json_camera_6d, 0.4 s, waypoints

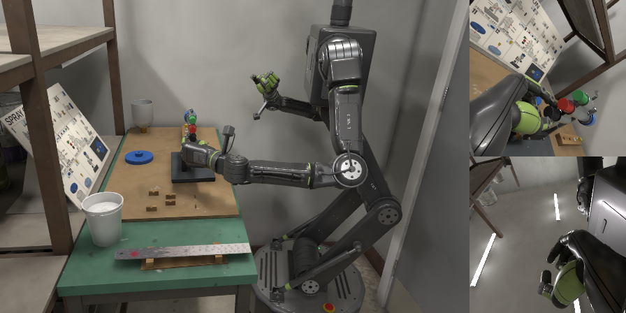R 73 -304 1277, -64 -58 -51, 43 29 -86, 5, tips 18 33 106, 18 62 108, 7 44 74, -10 40 66, -21 39 59. L -130 -55 1079, -16 -41 90, 99 -3 16, 0, tips 4 -36 125, 26 -58 126, 7 -45 69, -10 -41 62, -21 -40 56. Base. Camera 534, 4 -92 -40
{"right": {"position": [0.073, -0.304, 1.277], "rotation": [-0.640, 0.765, -0.064, 0.427, 0.285, -0.858], "gripper": 0.005, "thumb": [0.018, 0.033, 0.106], "index": [0.018, 0.062, 0.108], "middle": [0.007, 0.044, 0.074], "ring": [-0.010, 0.040, 0.066], "little": [-0.021, 0.039, 0.059]}, "left": {"position": [-0.130, -0.055, 1.079], "rotation": [0.035, -0.914, -0.405, 0.986, -0.034, 0.162], "gripper": 0.000, "thumb": [0.004, -0.036, 0.125], "index": [0.026, -0.058, 0.126], "middle": [0.007, -0.045, 0.069], "ring": [-0.010, -0.041, 0.062], "little": [-0.021, -0.040, 0.056]}, "base": [0.000, 0.000, 0.000]}

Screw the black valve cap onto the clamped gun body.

{"right": {"position": [0.073, -0.304, 1.277], "rotation": [-0.640, 0.765, -0.064, 0.427, 0.285, -0.858], "gripper": 0.005, "thumb": [0.018, 0.033, 0.106], "index": [0.018, 0.062, 0.108], "middle": [0.007, 0.044, 0.074], "ring": [-0.010, 0.040, 0.066], "little": [-0.021, 0.039, 0.060]}, "left": {"position": [-0.131, -0.054, 1.080], "rotation": [0.035, -0.914, -0.405, 0.986, -0.034, 0.162], "gripper": 0.006, "thumb": [0.002, -0.031, 0.125], "index": [0.027, -0.063, 0.126], "middle": [0.007, -0.045, 0.068], "ring": [-0.010, -0.041, 0.061], "little": [-0.021, -0.040, 0.056]}, "base": [0.000, 0.000, 0.000]}
